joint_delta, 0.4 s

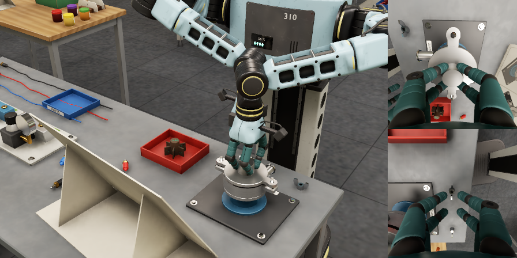R joints 111 11 -115 113 -78 64 103, 337 15 83, 0 1 -100, -99 13 0, 17, tips 18 -17 131, 19 17 131, -19 16 131, -19 -16 131. L joints 107 25 -112 92 -75 76 55, 489 80 122, 0 0 -100, 99 -13 0, 13, tips 19 15 129, 19 -15 130, -19 -14 129, -19 14 129. Torso joints 680. Base. Camera 1302 406 756, -74 -42 -52, -49 87 -1

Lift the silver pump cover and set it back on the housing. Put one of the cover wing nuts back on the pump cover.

R500500501497501501498501t500500500i500500500m500500500r500500500 L495499498498497496500487t499478490i504538473m504537474r504463473 B500500500
